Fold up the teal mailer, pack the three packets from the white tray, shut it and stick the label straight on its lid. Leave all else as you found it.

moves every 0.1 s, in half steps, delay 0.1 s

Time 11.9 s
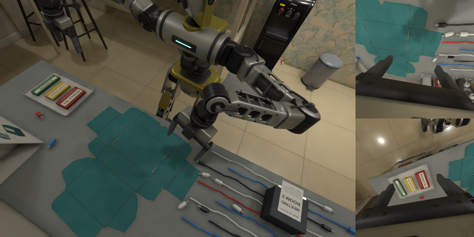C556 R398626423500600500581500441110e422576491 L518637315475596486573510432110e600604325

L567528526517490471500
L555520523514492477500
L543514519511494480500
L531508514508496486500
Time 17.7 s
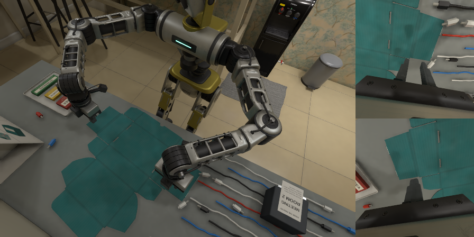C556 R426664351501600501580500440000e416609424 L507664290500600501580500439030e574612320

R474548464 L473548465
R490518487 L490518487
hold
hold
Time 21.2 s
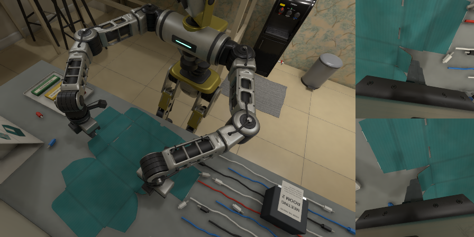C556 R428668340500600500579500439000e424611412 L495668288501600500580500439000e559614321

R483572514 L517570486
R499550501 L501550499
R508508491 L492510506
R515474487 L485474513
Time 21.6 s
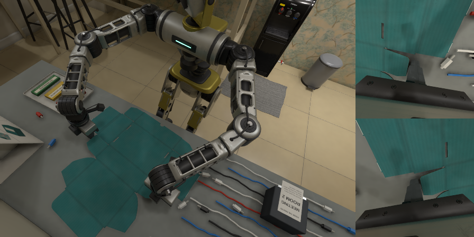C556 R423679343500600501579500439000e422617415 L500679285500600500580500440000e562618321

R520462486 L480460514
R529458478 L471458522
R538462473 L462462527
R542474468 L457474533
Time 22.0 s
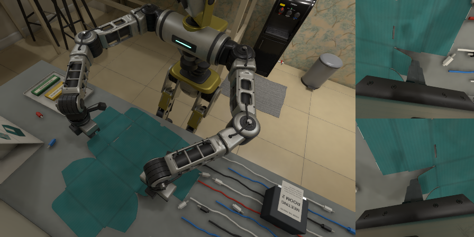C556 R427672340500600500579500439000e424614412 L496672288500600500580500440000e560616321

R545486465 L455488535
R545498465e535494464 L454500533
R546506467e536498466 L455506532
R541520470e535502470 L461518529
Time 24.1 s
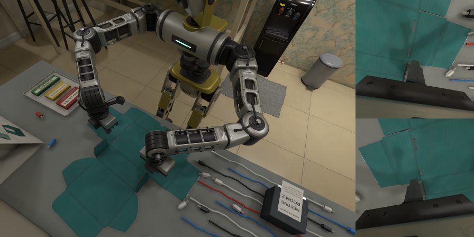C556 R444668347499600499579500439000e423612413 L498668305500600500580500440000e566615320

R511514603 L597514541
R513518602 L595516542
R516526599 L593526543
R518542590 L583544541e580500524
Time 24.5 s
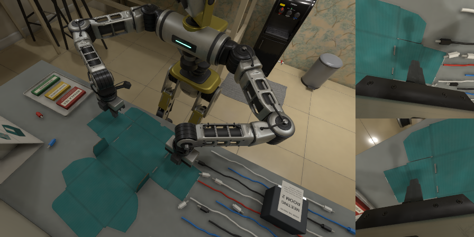C556 R446671369500600500579500439000e413613430 L518671314500600500580500440000e588616322

R520556578 L568556541e565504525
R513550546 L540548525
R504532515 L514532508
R500516500 L500516500
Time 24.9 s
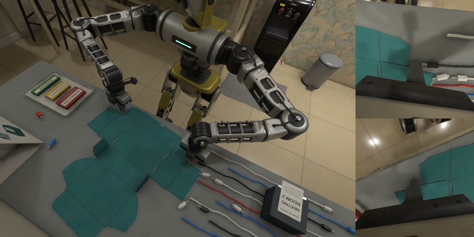C556 R450681382500600500579500439000e409618441 L530681321500600500580500440000e601617326

hold
hold
R507504496500498500500 L500504508500498500500
R514502494500496500500 L500502514
R518502490 L495502517
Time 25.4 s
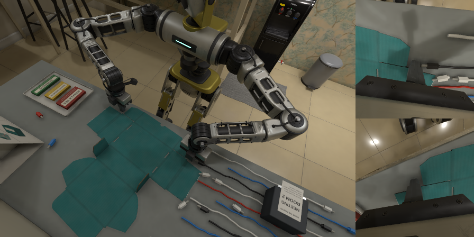C556 R449681382499600500579501439000e410618441 L530681321500600499580500440000e602618326

R517502488e505496480 L490502513501500499500
R510502493
R504500496 L494500503
R503492497 L496492501
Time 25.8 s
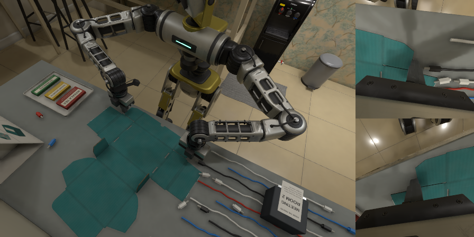C556 R452681380499600500580501440000e410618438 L529681323501600500580499440000e600618326

R503482497 L494482503
R507472496 L493470504
R510464493 L490464507
R514460488 L485462510
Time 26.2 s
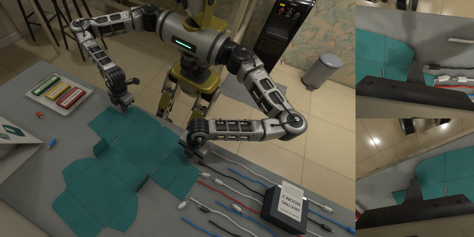C556 R452678380499600501580501440000e410617438 L529678324501600500580499441000e600617326

R520460486 L480462514
R524464481 L473464519
R524470481 L475470517
R499490501 L500490497
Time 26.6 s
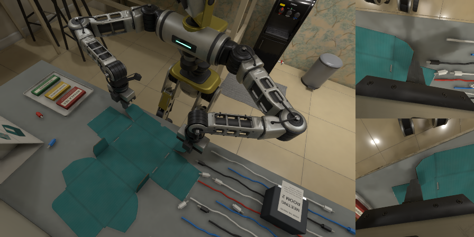C556 R456670378499600501580501440000e411613434 L526670326501600499580499441000e597615324

R472514520 L528514477
R468550522 L532548475
R482570513 L517570488
R499550501 L501550499
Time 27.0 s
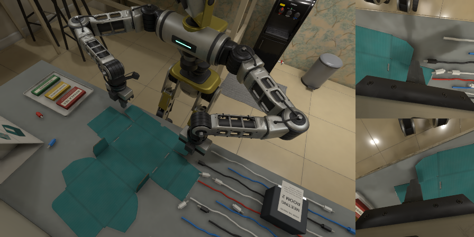C556 R452673380500600500580500440000e410615438 L529673324501600500580499440000e601616326

R507508493 L492508506
R515476490e504484482 L485476510
R520462486e507474473 L480462514
R529458478e511478466 L471458522e472482486
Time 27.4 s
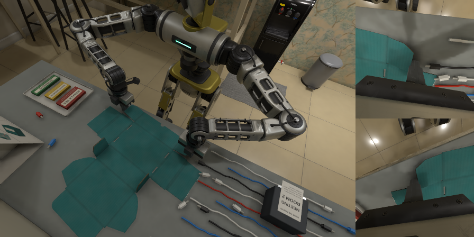C556 R453677380500600500580500440000e410617437 L528677324501600500580499441000e600618326

R539462471 L461462529
R545474468 L455474532
R546488467 L454490533
R545498465 L454498533
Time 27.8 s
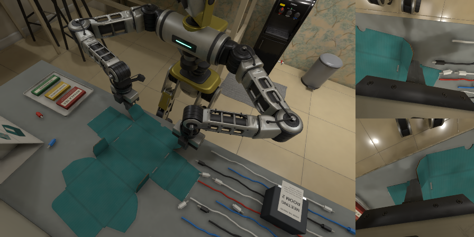C556 R460669375500600500580500440000e413613429 L521669329501600500580499440000e592615323

R546506467 L455506535
R541518470 L461518529
R532528475 L468528525
R524534484 L475534517
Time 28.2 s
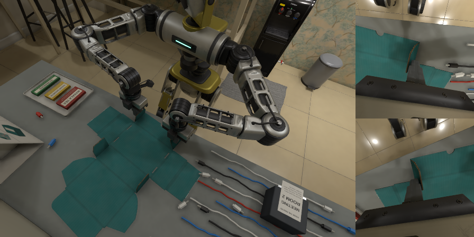C556 R469670368500600500580500440000e419614419 L512670336501600500580499440000e582617321

R515538490 L483538512
R508536494 L493536504
R501532499 L500532500
R499520501 L501520499
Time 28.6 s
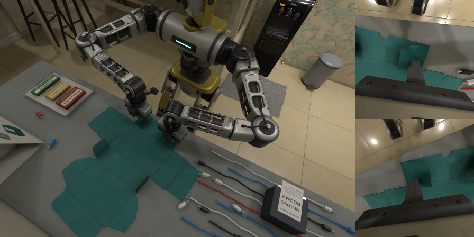C556 R473677365500600500580500440000e422618415 L508678339501600500580499440000e578621321

L501508499
hold
hold
hold
R496480501500490500500 L503480497499508499500
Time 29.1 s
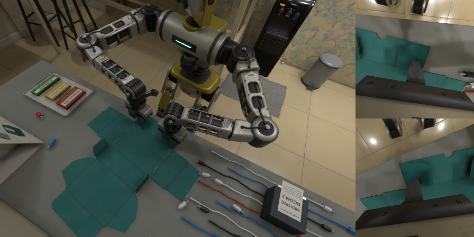C556 R473679365500600500580500440000e422619416 L508679339500600500580500440000e578622321

R493452504500478500500e494470503 L506452497499522499500
R494426506500454500500e492450503 L503426497500546500500
R497420511501432501500 L499422501500568500500e497458494
R505440530501422501500 L487444510501578499500
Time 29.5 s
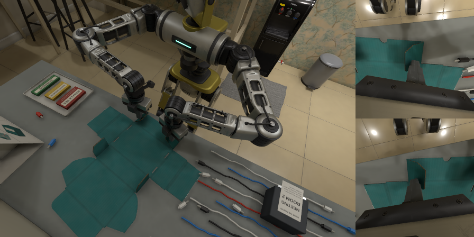C556 R472669366500600500592500462000e420614416 L509669338500600500564500423000e578617320

R511468549500420500500 L475470517501580499500
R518496565501420499500 L471496522501580499500
R524510565501420499500 L471510522500580500540
R522528549500420500500 L472526520500580500540
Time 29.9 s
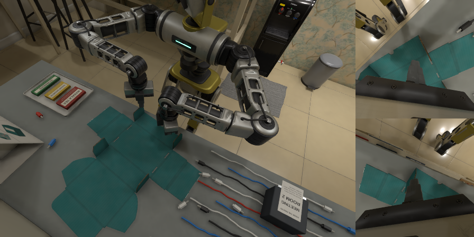C556 R475663377500600500598500520000e418609420 L504663342501600500510500400000e573613320

R516540529500420500500 L473536519500580500540
R509542514501420501500 L475544517500580500540e472516503
R503536503500426500500 L479546516503576500540e473516505
R501522499500452500500 L487540516511548494531e480516503
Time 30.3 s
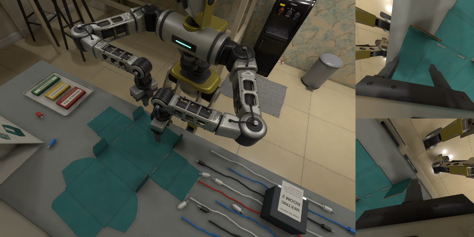C556 R478671383500600500570500571000e417613421 L498671346501600500452500412089e566617320

L495532517517518488500
L499516510513502493500
hold
L501500501500498500500
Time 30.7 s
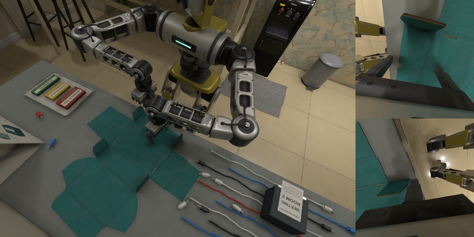C556 R478672382500600500559500580000e417615421 L497677349506599508440510420109e562620321

hold
hold
R500500500500502500500 L500510497500502500500
R500500497500504500500 L501520496501504501500
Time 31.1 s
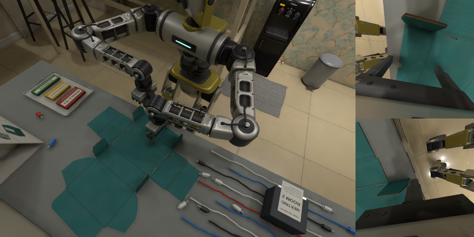C556 R478672382500600500560500580000e417615421 L497677349507599508441510420109e562620321

R499502496 L503526500
R497504494 L504524504
L507532507
R497502497 L509538511
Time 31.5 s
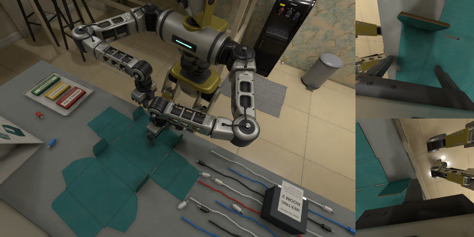C556 R478673382500600500561500579000e417615421 L497680349504600506439507421109e563621321

R494502494 L509538511
R491502489
R490496487
R491488486 L510534510
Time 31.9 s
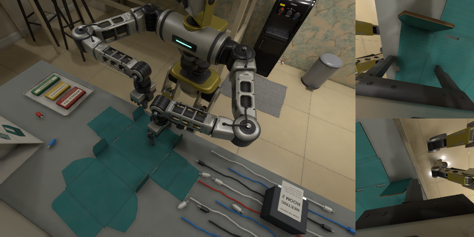C556 R477673381500600500561500579000e417615421 L497680349501600502440503420109e563622321

R488482483
R484480479
R481478473500500500500
R475476468
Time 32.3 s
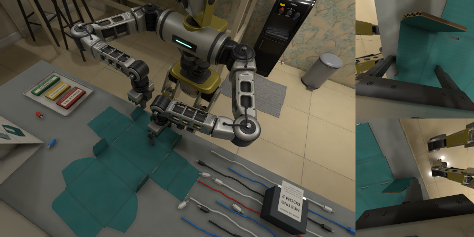C556 R475669378500600501561499579000e417613421 L497680349501600502440502420110e564622321

R471478461
R467482454
R462488447
R461498445
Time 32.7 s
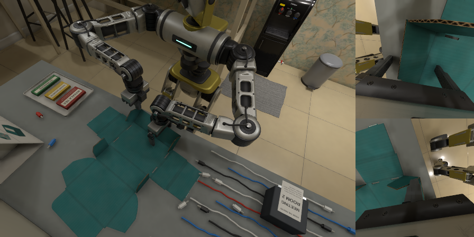C556 R470663372500600501561499580000e417610421 L497680349501600502440502420110e564622321

R465510450e504498493
R468518455e506500491
R474522464
R480524472 L510528510
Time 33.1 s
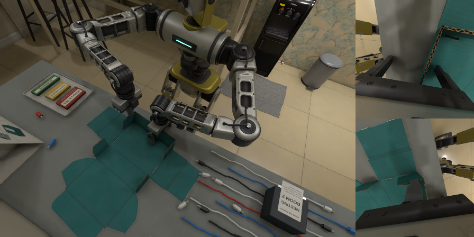C556 R463663362500600500561500579000e419609419 L497680349501600502440502420109e564622321

R488522483 L506506506
L501484499513502490460
R500516500 L491486486503502497460
L480496472490502507460
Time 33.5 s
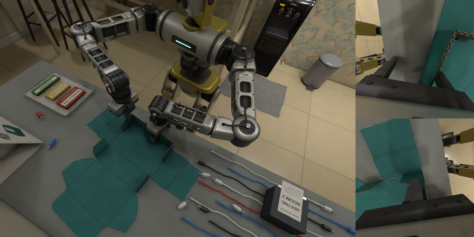C556 R461664359500600500561500579000e419609418 L497678348504600505439506421074e563621321

L478506473493500504460
L484504482503500497460
L491502489506500497487
hold
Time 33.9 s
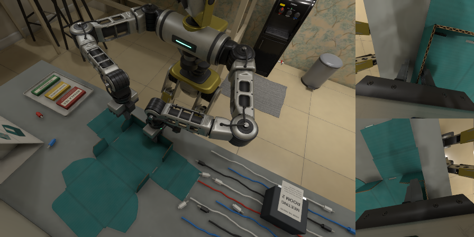C556 R461664359500600500561500579000e419609418 L494679344502600502439503421028e561621321

hold
L500500500500500500476
hold
hold
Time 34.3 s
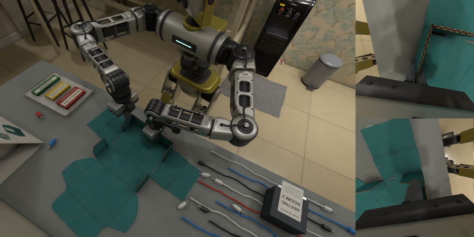C556 R461664359500600500561500579000e419609418 L493679343502600503439503421002e561621321

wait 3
R501494501
R494474497500500500540
R463464478500500500540
R432468459500500500540 L499502501
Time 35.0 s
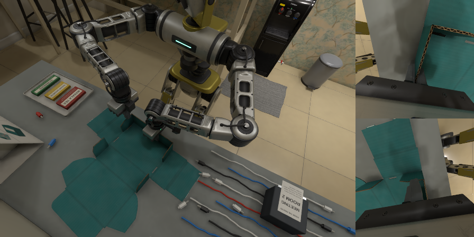C556 R461661359500600500561500579000e419608418 L493679343502600503439503421002e561621321

R421482440500500500540 L490504504
R424492429499500501540 L483504509
R430498420496500504500e529494461 L479502513
R435506417492500506500e533492460 L479502513500500497500
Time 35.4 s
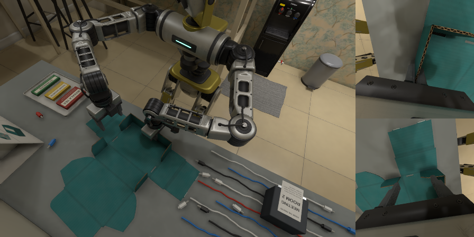C556 R446657348500600500561499579080e421607415 L491679344502600503439503421002e560621321

R444526423489500509500 L487504507e480496503
R452548437489500509500
R474568464489498509500 L500512500
R493576487490498507500 L500520500
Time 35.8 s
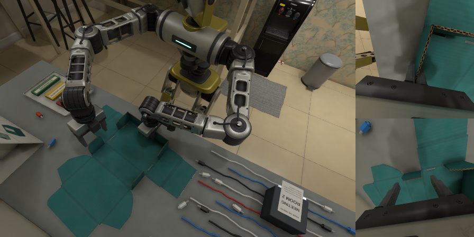C556 R433661332496600495561507579080e428607407 L489679346502600503439503420002e556620322

R499560499493500504500 L500528500
R499536499 L500532500
R500516497499500501500 L500534500
hold
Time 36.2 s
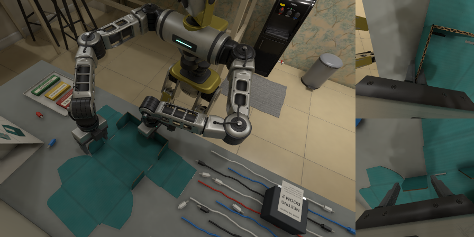C556 R432673331492599490560513579080e428613408 L489679346502600502440503420002e556621322

hold
hold
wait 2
R496504496
hold
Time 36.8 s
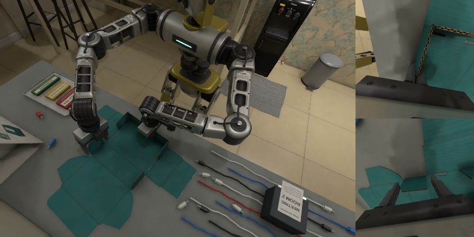C556 R433673331492599489560514579080e428614408 L489679346502600502440503420002e556621322

R496506496500500500500
R497504497
hold
hold
R499504501 L500536500
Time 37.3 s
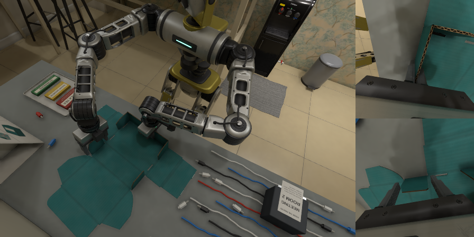C556 R432674331491599489560514579080e428614408 L489679346502600502440503420002e556621322

R500506506 L500538500
R502506507
R503504506
R504500507
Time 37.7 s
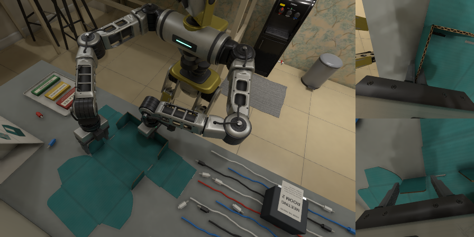C556 R433674332491599489560514579080e427614409 L489679346502600502439503420002e556621322

R507494510
R512488514504500496500
R514482517507500493500
R517480522510500493500
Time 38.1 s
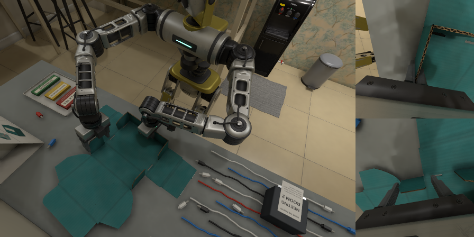C556 R434672334491599489560514579081e425613410 L489679346502600502439503420002e556621322

R522480527514500491500
R529480534517500488500
R533482538517500486500
R536492543
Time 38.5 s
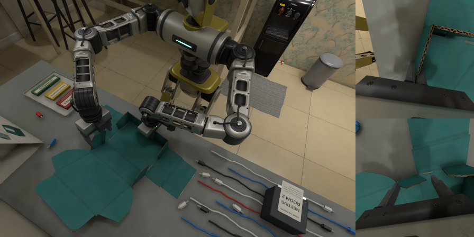C556 R437665338496600494561507579081e424610411 L489679346502600502439503421002e556621322

R537502548508498494500e483494520
R536510546
R532518542
R527524535507500496500
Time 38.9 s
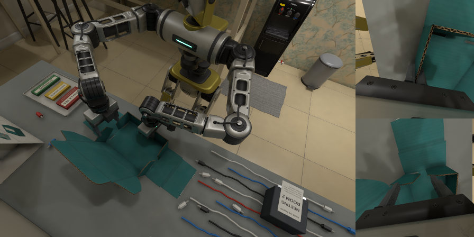C556 R445662347498600497561503579080e421608416 L489679346501600502439503421002e556621322

R522526527
R513526515
R506524506504500496490
R504524504
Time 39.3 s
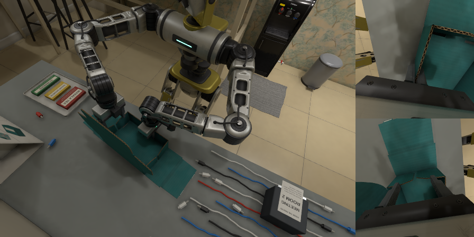C556 R449664352498600498561503579079e419609418 L489679346501600502439502421002e556621322

R501524501
R499524499504500499500
R499524499504500499490
hold
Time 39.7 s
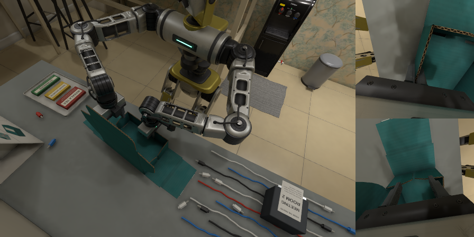C556 R450664353500600499561501579070e419610418 L489679346502600502439503421002e556621322

R494524494
hold
hold
L500520500500502497527
L500506500
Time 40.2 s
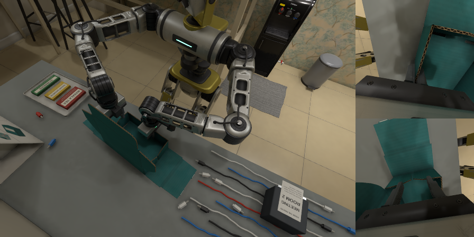C556 R450664353500600501560499580060e419610418 L488679346502600502440503420002e556621322

L500502500
L499486499500500500500
L497456497
L499420496
